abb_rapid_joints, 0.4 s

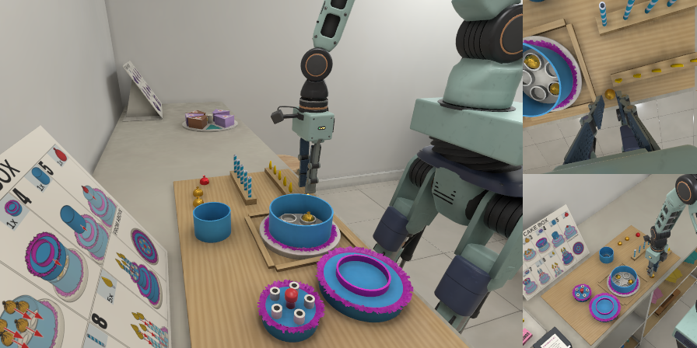R joints 11 37 -6 128 13 16 -28, 382 -107 60, -1 0 -100, 0 -100 0, 28. Torso joints 428. Base. Camera 708 508 383, -29 -87 -40, -95 31 2
MoveAbsJ [11.3,37.4,-6.1,127.6,12.7,15.8,-28.2], vmax, fine, tool0;
g_MoveTo 28.4;
Set_torso [427.7];
Set_base [0.0,0.0,0.0];

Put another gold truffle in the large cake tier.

MoveAbsJ [12.3,40.8,-4.8,127.0,13.1,12.9,-28.7], vmax, fine, tool0;
g_MoveTo 36.4;
